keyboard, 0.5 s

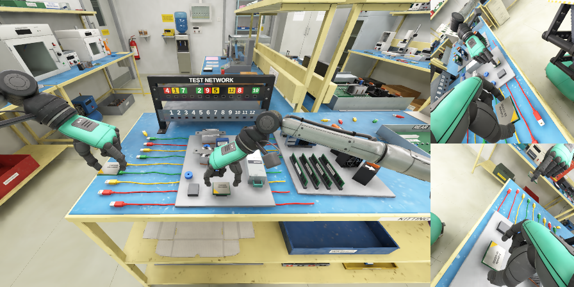R 20 381 301, 0 100 -1, -100 0 -1, 42, tips 15 8 125, 15 86 125, 6 44 74, -10 40 66, -22 39 60. L -270 304 292, 0 100 0, -100 0 0, 31, tips 15 -14 124, 15 -76 125, 6 -45 62, -10 -42 56, -22 -42 51. Base. Camera 431, 0 62 79, 100 0 0

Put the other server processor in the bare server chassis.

R> a1 f15 L> x15
